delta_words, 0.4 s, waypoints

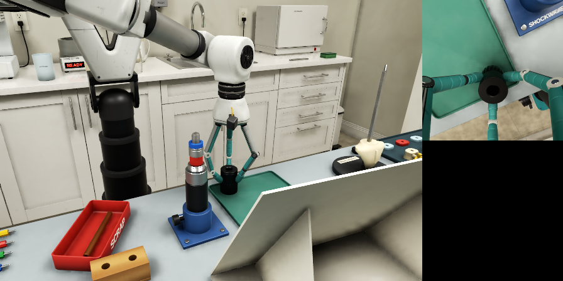R 45 385 663, 0 100 0, -85 0 53, 35, tips 0 -23 198, 20 12 199, -21 12 198. Base. Camera 432, 0 40 92, 100 0 0

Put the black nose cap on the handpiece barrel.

R up 70 ccw 5 close 2t500536486i456473476m544474477
